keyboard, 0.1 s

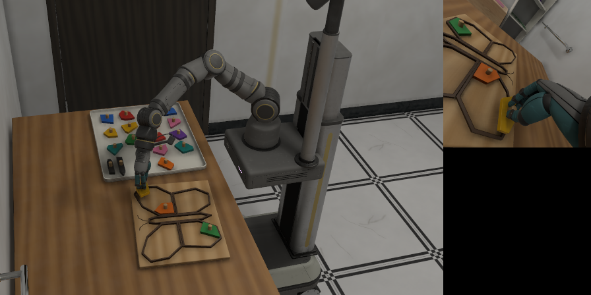R -176 1195 1425, 1 100 -1, -24 -1 -97, 5, tips 13 30 104, 20 46 106, 6 48 105. Base. Camera 2053, 4 59 81, 100 -6 0

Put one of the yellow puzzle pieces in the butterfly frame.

> f5 x5
